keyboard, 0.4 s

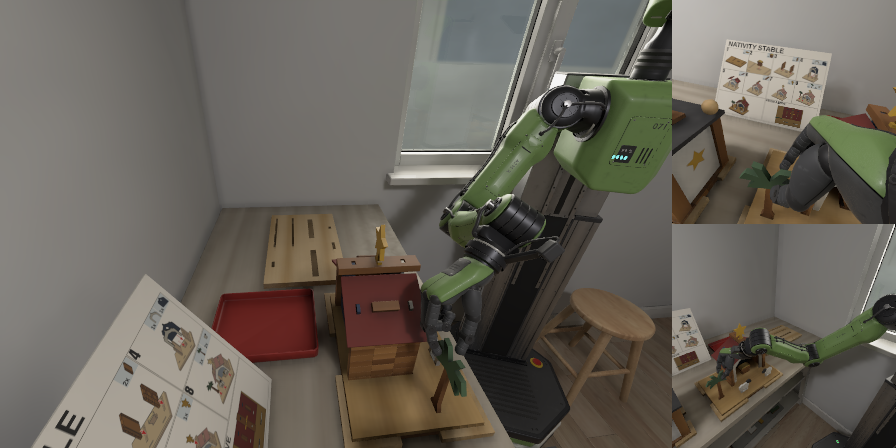R 187 386 306, 0 89 -45, -100 -3 -8, 11, tips 15 28 124, 15 65 126, 6 43 74, -10 40 66. Base. Camera 536, 2 50 87, 100 -4 0

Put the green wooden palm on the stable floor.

> d2 r41 s1
